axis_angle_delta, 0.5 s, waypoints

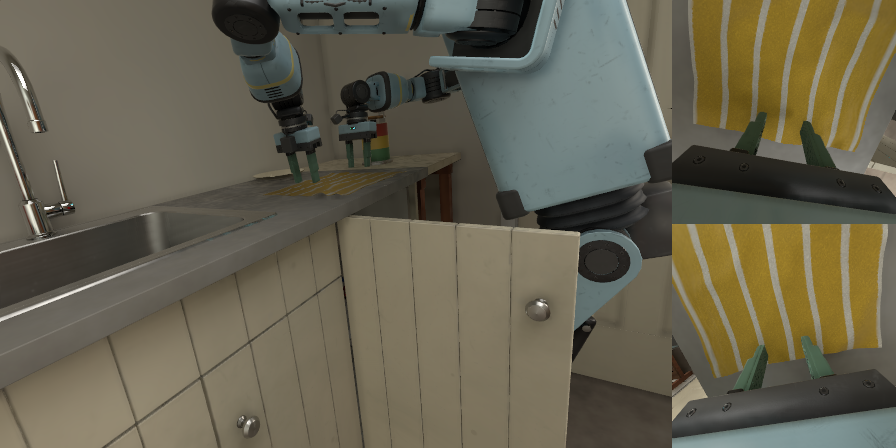R 484 -129 947, -1 10 -99, 100 -3 -1, 48. L 493 130 949, 0 -15 -99, -100 3 0, 48. Base. Camera -72 833 1064, 55 -79 -26, -83 -54 -12

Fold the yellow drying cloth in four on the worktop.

right position: 0.3 0.5 -2.4; rotation: -0.06 0.05 -1.00 0.8
left position: -0.1 0.2 -2.5; rotation: 0.04 0.01 1.00 0.8
base: 0.0 0.0 0.0
